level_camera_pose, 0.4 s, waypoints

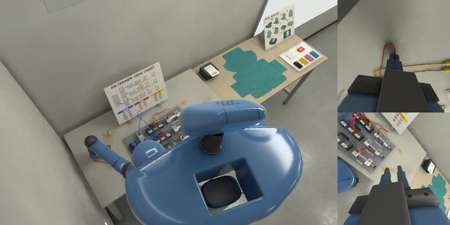R 316 1286 839, -47 74 48, 10 -50 86, 22. L -413 1558 624, 1 100 0, 13 0 99, 3. Base. Camera 1586, 3 85 53, 100 -4 0
R579821460453574548510450586022 L397889406501600500513500599003 B500500500

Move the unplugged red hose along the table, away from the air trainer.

L381854413470595507514497599000
